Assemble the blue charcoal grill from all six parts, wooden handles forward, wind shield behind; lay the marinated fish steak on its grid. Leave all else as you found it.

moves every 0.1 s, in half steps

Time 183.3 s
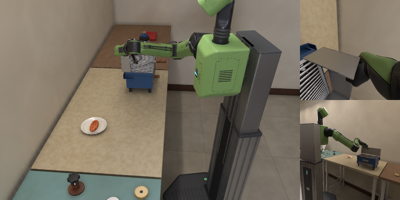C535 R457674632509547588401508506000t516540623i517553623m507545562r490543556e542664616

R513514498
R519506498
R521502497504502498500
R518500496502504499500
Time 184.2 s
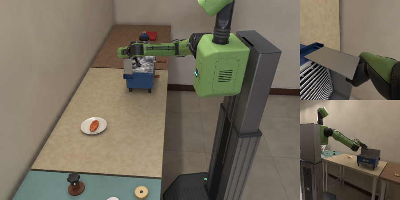C535 R461677631510547588401508507000t516540623i517553623m507545562r490543556e545661619

hold
Rt496519491
R503498501502500499500
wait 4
R502498499
R502500499
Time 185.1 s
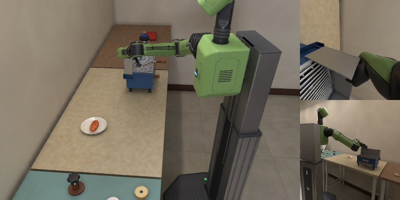C535 R461677631510546588401508508000t516540623i517553623m507545562r490543556e546661619

R502502499
R502504499e501506502
R502504499e501508502
R502504499e501508502
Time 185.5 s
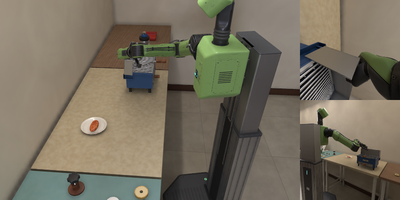C535 R461679631510546588401508508000t516541623i517553623m507545562r490543556e546662619

R502504499e501506502
R502506499e501506502
R502506499e501508502
R502508499e501508502
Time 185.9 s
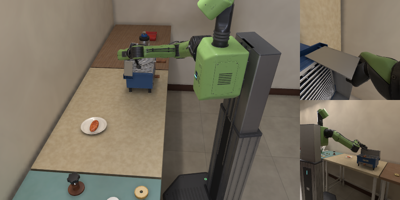C535 R462680631510546588401508508000t516541623i517553624m507545562r490543556e546664619

R502508499e501508502
R502508499e501508502
R502506499e501508502
R502506499e501506502
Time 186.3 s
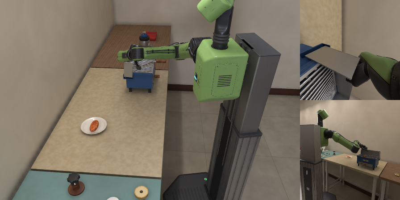C535 R461683631510546588401508507000t516541623i517553624m507545562r490543556e546666619

R502506499e501506502
R502506499e501506502
R502504499e501504502
R502504499e501504502
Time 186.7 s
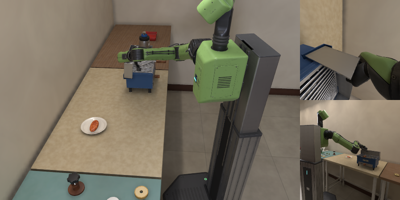C535 R461684631510546588401508507000t516541623i517553624m507545562r490543556e545668619

hold
R503502501
R504502500
R504502500
hold
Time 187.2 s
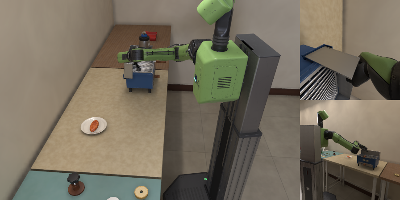C535 R461685631510547588401508507000t515541623i517553624m507545562r490543556e545669619

hold
R503504501
R499506503500500500500t498514494i503485493
R501506502t499505498i501495498
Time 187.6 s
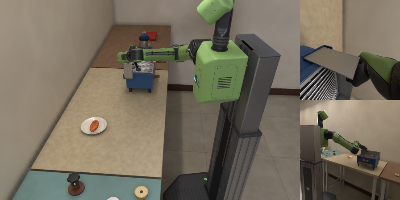C535 R461685631510547587401508508000t515540623i518553624m507545562r490543556e545669618

Rt500499500i500501500
Rt500498500i499502500
R501504502t500497500i499503500
hold
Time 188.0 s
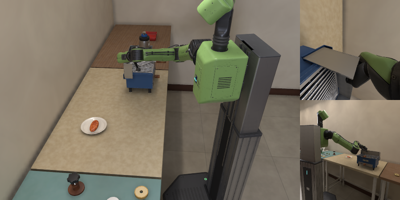C535 R461685631510547587401508507000t515538623i516556624m507545562r490543556e545670618

Rt500498500
Ri500499500
R503502501i500499500
R503492501
R501478502504502500500
R498458501504504500500t500498500i500501500m500500502r500499501
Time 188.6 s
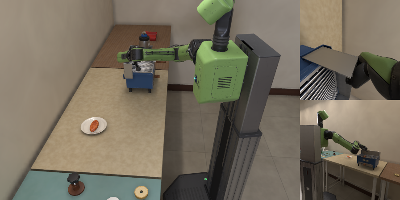C535 R461683631511546588401508508000t515536623i516556624m507545562r490543556e544669618

R499446498503508501500t500497501i500503501m500497504r500499505
R492448488496510506500t500496501i499504501m500500505r500498506
R489456481489510514500t500493501i499508501m500500504r500498506
R483472473481510520500t500486501i499515501m499500507r500499505
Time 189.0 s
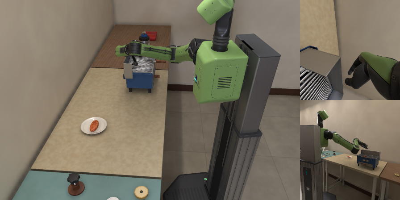C535 R459673629514550586401504514007t515531624i516562625m507544567r490540562e538670616

R480484467477510522500t500479500i500521500
R474492459475506521500t500482500i500517500m500500505
R470494452476502520500
R471494449479496517500
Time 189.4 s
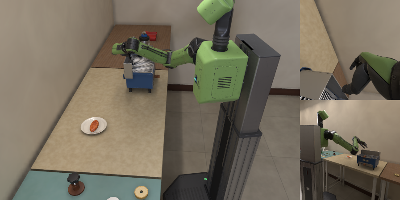C535 R454671620509566575402491519038t515511624i515583626m506543574r490540566e530676609

R476496454485494511500
R486498471492494506500
hold
hold
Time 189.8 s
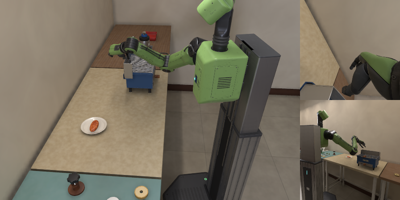C535 R450671613503571570402487517040t515509624i515584626m507543574r490540566e526679605

hold
hold
hold
R498502501
hold
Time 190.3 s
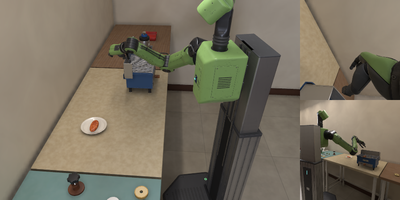C535 R450671614502571570402487516040t515509624i515584626m507543574r490540566e527679605

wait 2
Ri500502500m500500501
Rt500495501i502507501m499501512
Rt500488501i505512501m498515535
Rt500482499i506518498m499537545
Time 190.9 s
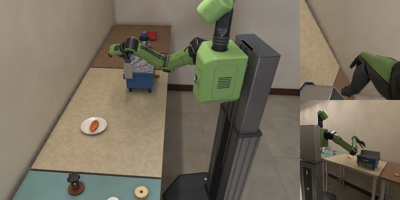C535 R450671614502571570402487516051t515503625i518592627m505545592r490540566e527679605

Rt500485498i506513498m501557534
Ri504508498m502545514
Rm501526501
Rm500509499
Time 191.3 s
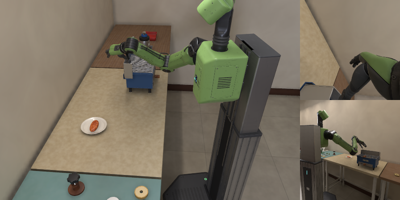C535 R450671614502571570402487516096t515488623i524605624m506603626r490540566e527679605

hold
R499496498
R499484498e498488501
R500468500e500470500
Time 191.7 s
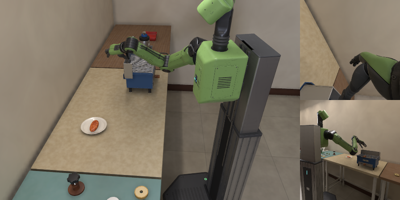C535 R450670614502571570402487516096t515488623i524606624m506606625r490540566e526678604

R502454499e500456500
R502444499e496452500
R502444499e495452498
R500452500e497454499
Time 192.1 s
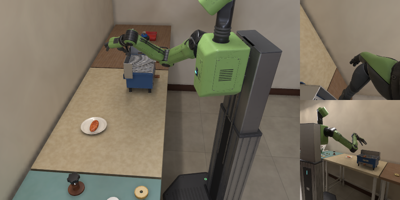C535 R450659613503571570402487516096t515488623i524606624m506606625r490540566e525668604

R500458500e503456501
R500456500e503456501
R500458500e503456501
R500466500e507458501
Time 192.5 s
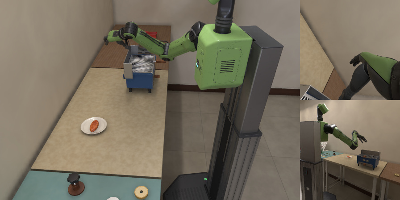C535 R450650613502571570402487516096t515488623i524606624m506606625r490540566e526658604

R500482500
hold
hold
hold
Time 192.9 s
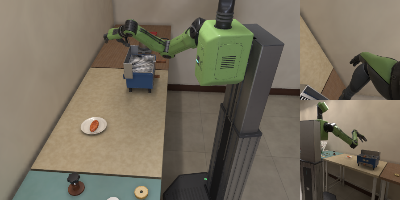C535 R450648614502571570402487516096t515488623i524606624m506606625r490540566e526655605

hold
hold
B500500506
B500500520
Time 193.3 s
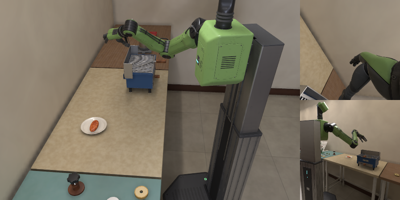C535 R449648612502571570402487515096t515488623i524606624m506606625r490540566e526655604

R499500498 B500500533
B500500533
B500500520
hold
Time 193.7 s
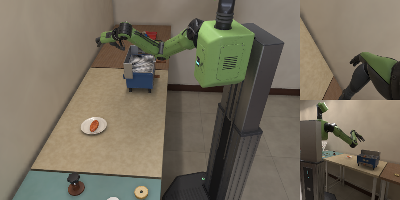C535 R441648601496571570401487508096t515488623i524606624m506606625r490540566e518656599

hold
R504500503
R500500500
hold
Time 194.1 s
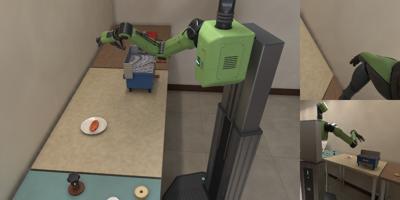C535 R441648602497571570401487508096t515488623i524606624m506606625r490540566e518655599

hold
hold
R492518479492498502500t500502500i500496501m500497500
R481540456481496502500t500510501i500485501m500489500
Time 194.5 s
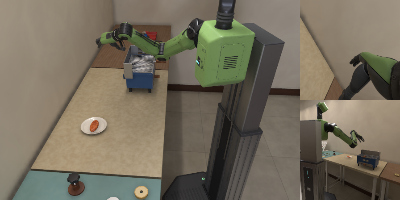C535 R440650599495574567401487508096t515490623i524602625m506604625r490540566e518657598

R472556436475494503500t500516501i500484501m500488500
R469562426470494503500t500514501i500488500m500488500
R471564421469496504500t500511500m500488500
R472564423468496502500i500495500m500495500
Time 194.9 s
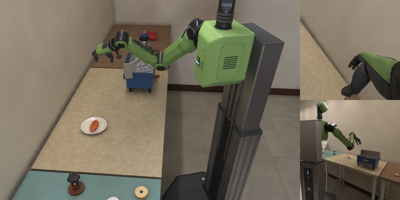C535 R434664583492586550401487507065t515507624i524587625m506587625r490540566e516666587

R473564420470496501500i500497500m500495500
R474564417470498501500t500507500i500496500m500498500
R476564416471498499500t500501500i500499500
R476564416471498499500t500499500
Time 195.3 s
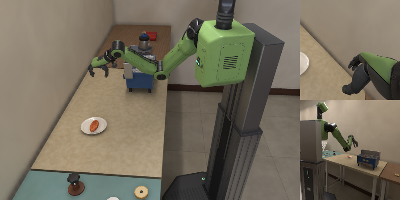C535 R429678566492595530401489508058t515512624i524583625m506585625r490540566e515673573

R477562415472498498500i500501500
R480562416472500498500
R481562414472500498500
R483562413474500497500
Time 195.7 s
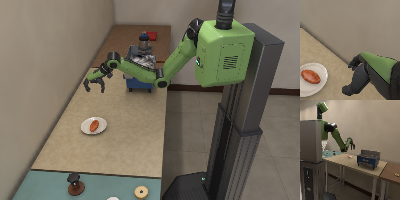C535 R425691547494599510401493510060t515510624i524584625m506585625r490540566e515678560

R485562412473500495500
R486562414475502494500
R487568422478502495500
R491574434481500498500
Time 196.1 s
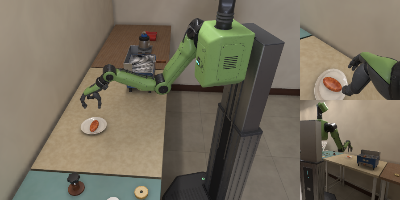C535 R422705530498600493401499511060t515510624i524584625m506585625r490540566e515679548

R497570457488500499500
R500560482
R500534496
R502512499
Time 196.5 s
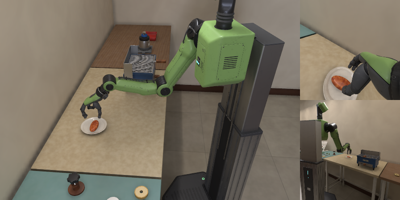C535 R422715526499599490401500511060t515510624i524584625m506585625r490540566e518681544

hold
R500500500500500500500
R500500500
R500504500
R500532500500498500500
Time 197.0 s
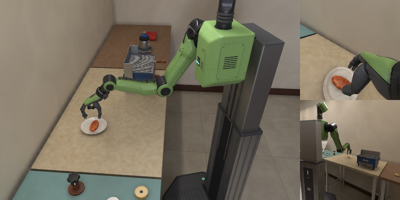C535 R422716526499599490401500511060t515510624i524584625m506585625r490540566e518681544

R499560498502496499500
R499564498502496499500
R499550498t500504500i500496500m500496500
R502534499t500505500i500495500m500495500
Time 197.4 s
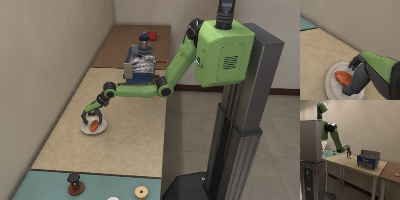C535 R422728525500600490400501509058t515510624i524583625m506584625r490540566e519681543

R502522499m500495500
R500510500501500502500t500504500m500499500
Rt500501500m500499500
Rt500503500i500498500m500498500
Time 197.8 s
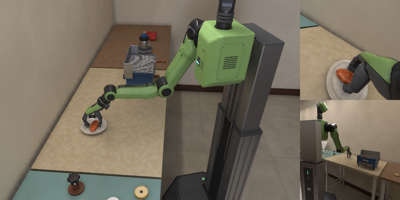C535 R422731525499600490400500509049t515515624i524579625m506580625r490540566e519682543

R500500500500500500500t500503500i500496500m500496500
Rt500510500i500489500m500489500
Rt500504500i500498500m500498500
Rt500506499i500498499m500498499r500500497
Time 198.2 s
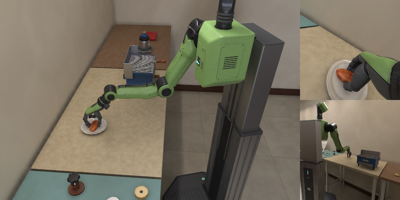C535 R422730525499600490400500509037t515521625i524572626m506573626r490540566e519682543

Rt500507499i500497499m500497499
Rr500500497
Rr500500497
hold
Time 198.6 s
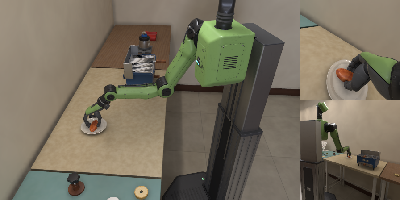C535 R422731525499600490400500509033t515524624i524571625m506572625r490540562e519682543

Rr500501498
Rm500497500
Ri499498500r500501499
Rt500505499i499497500r500501499
hold
Ri500497500
Rm500497499
hold
Rt501505499
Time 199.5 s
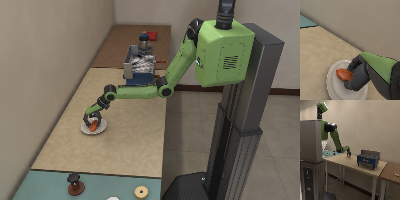C535 R422730525499600490400500509031t515525624i524570625m506570625r490542559e519682543

R500492500
R499480498
R500464500
R498450501
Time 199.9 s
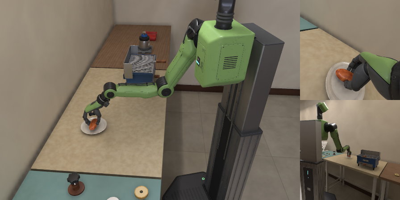C535 R422725525499600490400500509030t515525624i524570625m506570625r490542559e519682543

R497438508502504499500
R493426519501508497500
R492418530501512497500
R492416535501514497500
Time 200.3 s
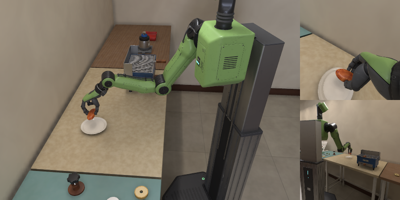C535 R421710530500600491401501515030t515525624i524570625m506570625r490542559e516680546

R492414539502516499500
R495412540502516499500
R497412539500516500500
R498414538500518500500
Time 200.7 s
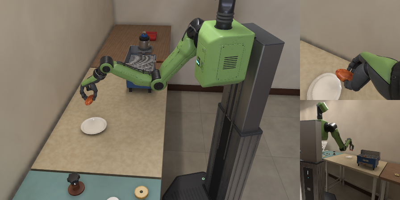C535 R419691538498600491404501527030t515525624i524570625m506570625r490542559e510676550

R499412540501518502500
R501412539499518503500
R502422537499516503500
R503434530499514503500
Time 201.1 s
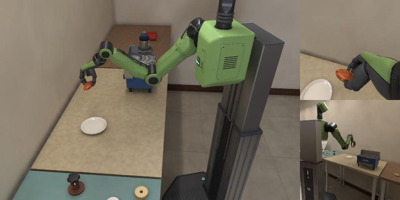C535 R419674546495600491408499539030t515525624i524570625m506570625r490542559e503670555

R503456521501508502500
R502480510501504502500
hold
hold
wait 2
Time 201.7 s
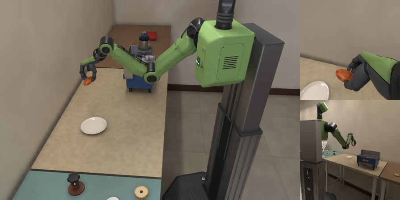C535 R420670548494599492409498541030t515525624i524570625m506570625r490542559e502668557

B500500494
B500500482
B500500468
R502498504 B500500456
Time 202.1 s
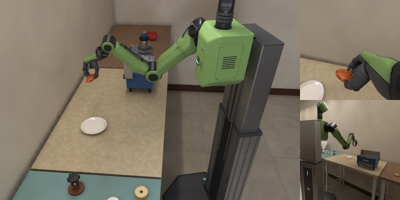C535 R423670558494599492412498547030t515525624i524570625m506570625r490542559e504668561

B500500445
B500500436
R500500500 B500500429
B500500425
